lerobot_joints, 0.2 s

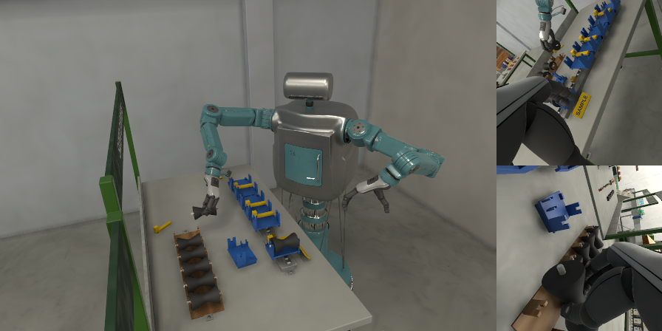R joints 115 33 -122 90 63 -33 15, 650 -165 117, 41 -30 -86, 59 81 0, 22, tips 15 28 125, 21 64 126, 4 66 126. L joints 55 75 -26 94 112 -91 -52, 438 401 191, 0 0 -100, -34 94 0, 96, tips 15 22 118, 21 -115 119, 5 -115 120. Torso joints 279. Base. Camera 1491 703 849, -72 -55 -42, -59 81 -5
{"right_j1.pos": 115.3, "right_j2.pos": 32.8, "right_j3.pos": -121.8, "right_j4.pos": 90.4, "right_j5.pos": 62.6, "right_j6.pos": -33.4, "right_j7.pos": 15.2, "right_grip.pos": 23, "right_thumb_x.pos": 15.1, "right_thumb_y.pos": 27.6, "right_thumb_z.pos": 124.7, "right_index_x.pos": 20.5, "right_index_y.pos": 63.6, "right_index_z.pos": 125.7, "right_middle_x.pos": 3.8, "right_middle_y.pos": 66.1, "right_middle_z.pos": 125.6, "left_j1.pos": 55.3, "left_j2.pos": 74.8, "left_j3.pos": -25.7, "left_j4.pos": 94.4, "left_j5.pos": 111.5, "left_j6.pos": -90.9, "left_j7.pos": -51.7, "left_grip.pos": 100, "left_thumb_x.pos": 15.4, "left_thumb_y.pos": 21.5, "left_thumb_z.pos": 118.0, "left_index_x.pos": 21.1, "left_index_y.pos": -115.0, "left_index_z.pos": 118.7, "left_middle_x.pos": 4.5, "left_middle_y.pos": -115.0, "left_middle_z.pos": 120.0, "t1.pos": 279.2, "forward.pos": 0.0, "left.pos": 0.0, "turn_left.pos": 0.0}

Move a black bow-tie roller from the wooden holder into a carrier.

{"right_j1.pos": 117.5, "right_j2.pos": 33.1, "right_j3.pos": -118.6, "right_j4.pos": 102.2, "right_j5.pos": 55.9, "right_j6.pos": -42.4, "right_j7.pos": 26.5, "right_grip.pos": 8, "right_thumb_x.pos": 16.3, "right_thumb_y.pos": 44.1, "right_thumb_z.pos": 120.5, "right_index_x.pos": 20.2, "right_index_y.pos": 52.8, "right_index_z.pos": 122.6, "right_middle_x.pos": 4.0, "right_middle_y.pos": 59.5, "right_middle_z.pos": 123.5, "left_j1.pos": 55.3, "left_j2.pos": 74.9, "left_j3.pos": -25.7, "left_j4.pos": 94.4, "left_j5.pos": 111.5, "left_j6.pos": -91.0, "left_j7.pos": -51.7, "left_grip.pos": 100, "left_thumb_x.pos": 15.7, "left_thumb_y.pos": 21.6, "left_thumb_z.pos": 117.9, "left_index_x.pos": 21.1, "left_index_y.pos": -114.9, "left_index_z.pos": 118.8, "left_middle_x.pos": 4.5, "left_middle_y.pos": -115.0, "left_middle_z.pos": 120.0, "t1.pos": 279.1, "forward.pos": 0.1, "left.pos": -0.1, "turn_left.pos": 0.0}
